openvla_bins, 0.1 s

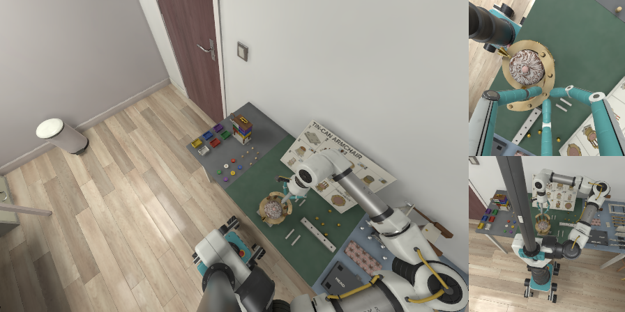R 239 186 770, -1 49 87, 71 -61 35, 14, tips 0 -16 200, 9 7 199, -10 6 199. Base. Camera 1773, 0 -45 -89

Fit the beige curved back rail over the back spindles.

128 128 128 128 128 128 16 128 125 129 128 130 128 127 129 128 128 128 128
